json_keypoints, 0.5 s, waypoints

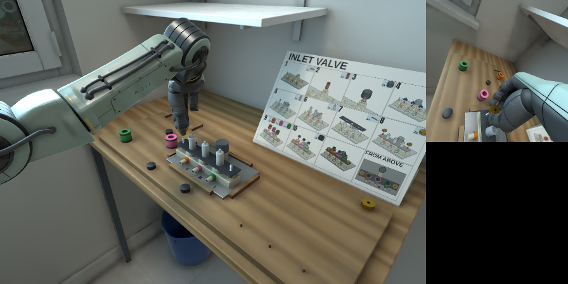R 458 -331 124, 0 0 -100, 100 5 0, 16, tips 20 37 149, 31 71 150, 8 73 150, -13 52 67. Base. Camera -176 -351 448, 85 -8 -52, -11 -99 -2
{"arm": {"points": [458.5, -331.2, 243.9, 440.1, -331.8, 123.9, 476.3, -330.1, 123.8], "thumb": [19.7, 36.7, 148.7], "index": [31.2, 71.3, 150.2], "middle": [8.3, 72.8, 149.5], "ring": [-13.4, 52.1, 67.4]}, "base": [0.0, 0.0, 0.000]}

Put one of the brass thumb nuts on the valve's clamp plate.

{"arm": {"points": [461.5, -333.1, 225.2, 448.6, -331.5, 105.4, 470.4, -330.5, 105.1], "thumb": [21.3, 46.6, 146.5], "index": [30.1, 65.5, 148.4], "middle": [8.1, 69.8, 148.4], "ring": [-13.4, 52.2, 67.5]}}
